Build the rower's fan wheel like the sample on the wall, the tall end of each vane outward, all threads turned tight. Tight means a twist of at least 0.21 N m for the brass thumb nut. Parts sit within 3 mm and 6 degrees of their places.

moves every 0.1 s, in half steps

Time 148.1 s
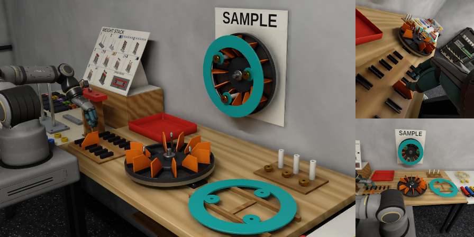C518 R414631639511599508565499424016t513525605i517553606m503554605e345573590

R501516498502504501500
hold
hold
hold
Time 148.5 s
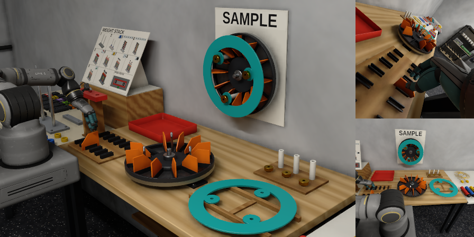C518 R414633639511599509563500422016t513525605i517553606m503554605e345574591

R502510501
R503520502
R503534502
R503540502
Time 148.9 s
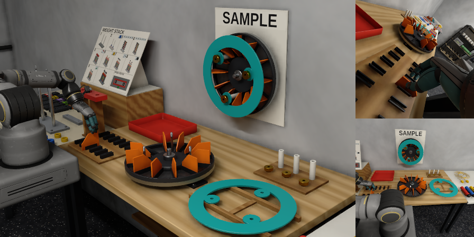C518 R414637639511599509563500422016t513525605i517553606m503554605e346575591

R503536499
R503526499
R503514499
hold
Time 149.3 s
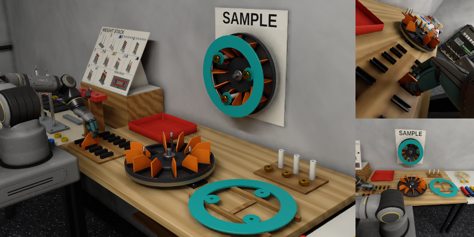C518 R414641640511599509563500422016t513525605i517553606m503554605e346577592

hold
R501500498
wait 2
Rt500507499i500493499m500496500
hold
Ri500494500m500496501
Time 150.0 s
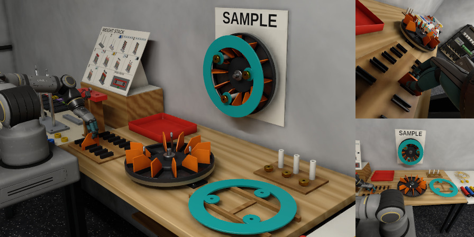C518 R414641639511599509563500422011t513528605i517550605m503552605e346577592

Rt500504500i500495500m500496500
Rt500503500i500495500m500495500
Ri500497500m500494500
Rt500499500i500500499m500495500
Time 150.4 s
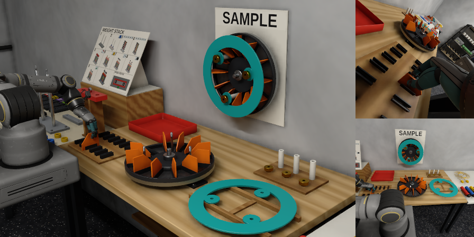C518 R414641639511599509563500422002t513531605i518545606m503546606e346577592

Rt500503499i500497499m500500499
Rt500507498i500495498m500500499
Rt500508498
R503490499
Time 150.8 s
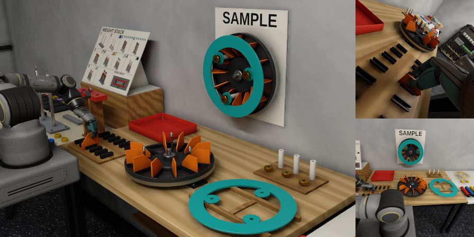C518 R414641639511599509563500422001t513532605i518544606m503546605e346577592

R503472499m500499499
R503440499500496500500e495478494
R503406499499492502500e490462486
R505390496499482502500
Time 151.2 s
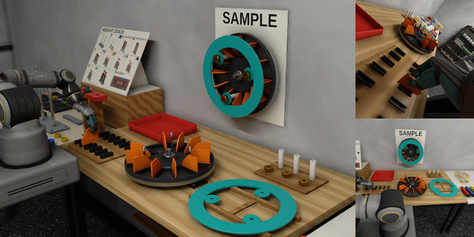C518 R415634640511599509564500423001t513532605i518544606m503546605e346574591

R512392494499470502500
R523408484499458502500
R536422479497452501500
R548436470497450501500
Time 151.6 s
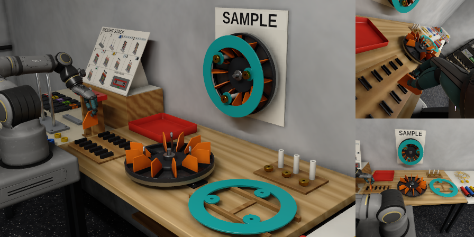C518 R417617638507599510578501438001t513532605i518544606m503546605e343565586

R558446465497450501500
R566460461497450501500
R571470457497450501500
R574480456497450501500
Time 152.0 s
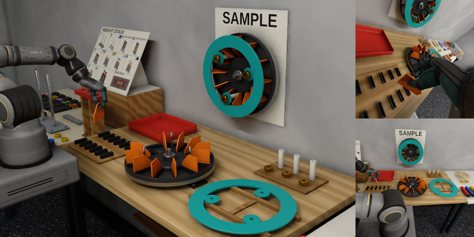C518 R427610632504599511593500462001t513532605i518544606m503546605e343555581

R575486455498450499500e528438481
R577492456498452499500e539432483
R578494454498452499500e553424480
R578496454497450501500t502506498e570414476
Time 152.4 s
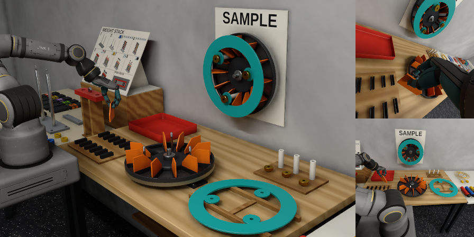C518 R439608625501599510599500489001t513532605i518544606m503546605e349544578

R578498454497450501500e588408468
R578500454498450499500
R578500454498450499500
R576502453498450499500
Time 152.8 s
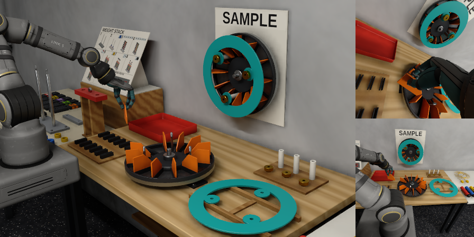C518 R451608618498600509598500518001t513532605i518545606m503546605e365528572

R575506455497450501500
R570512459498454499500
R560516466498458499500
R551520472501462498500e590488455
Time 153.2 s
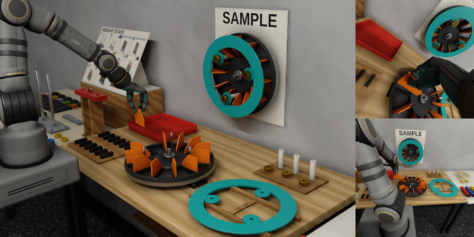C518 R462610611496600506590501543001t513532605i518545606m503546605e387519560

R540532477501466498500
R531554483501466498500
R521574488498470499500e571518513
R513586492498480499500e564524527
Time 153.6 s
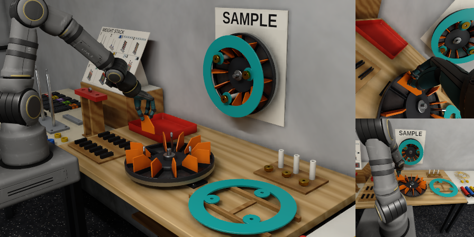C518 R468617608496600506580500560001t513532605i518545606m503546605e399520558

R505582496e550526537
R504566498
R501544498
R503522499
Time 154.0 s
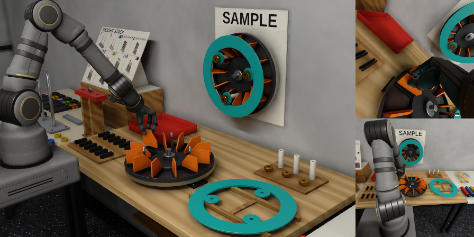C518 R469629607495600505578500563001t513532605i518545606m503546605e406524564

hold
hold
R501500498
hold
hold
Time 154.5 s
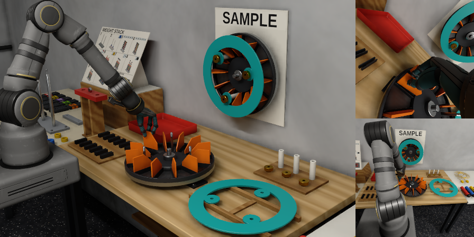C518 R469630607496600505578500563001t513532605i518545606m503546605e406524565

R503502499500506500500
R503504499503512499500
R503508499503512499500
R500510500
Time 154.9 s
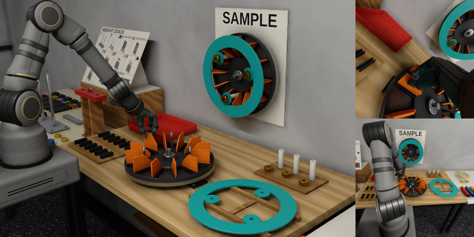C518 R469631607496600506581499559001t513532605i518545606m503546605e406525566

R499512502500504500500
R501514503
R502516501503500502500
R504516498507500505500
